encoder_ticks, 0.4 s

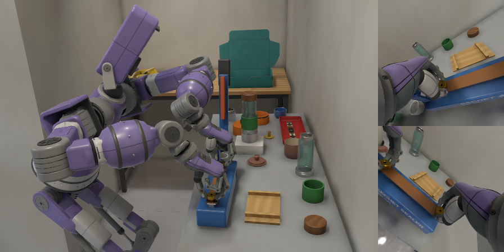R joints 143 70 -103 112 81 -59 29, 545 -265 100, -1 0 -100, 96 28 -1, 19, tips 14 30 124, 24 64 126, 6 64 125, -10 40 61. L joints 142 6 -100 98 72 -94 111, 524 -65 99, 0 1 -100, -94 -34 0, 19, tips 16 -29 124, 24 -63 125, 6 -63 125, -10 -40 60. Torso joints 297. Base. Camera 827 -1176 682, -32 87 -37, 95 32 -6
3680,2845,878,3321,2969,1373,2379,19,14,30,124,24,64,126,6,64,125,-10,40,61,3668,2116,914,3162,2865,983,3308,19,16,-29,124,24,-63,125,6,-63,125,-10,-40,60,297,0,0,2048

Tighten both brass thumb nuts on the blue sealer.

3717,2730,835,3378,2774,1092,3032,4,17,44,120,22,56,124,6,58,122,-10,41,58,3629,2282,951,3261,2831,1269,2822,4,15,-43,120,23,-55,123,6,-57,122,-10,-42,57,296,0,0,2048
